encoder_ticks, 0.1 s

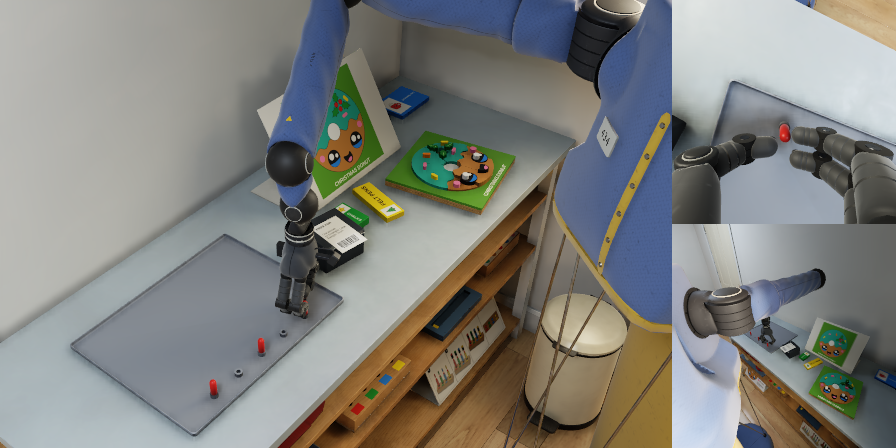R joints 91 48 -123 112 -58 -11 93, 636 -295 42, 1 2 -100, 53 85 2, 14, tips 0 -19 159, 15 18 160, -15 18 160. Torso joints 848. Camera 851 949 1276, -18 -76 -63, -98 22 1
3087,2593,646,3327,1387,1922,3106,14,0,-19,159,15,18,160,-15,18,160,848

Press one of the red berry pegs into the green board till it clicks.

3087,2593,646,3328,1387,1921,3107,12,0,-16,159,15,15,160,-15,15,160,848
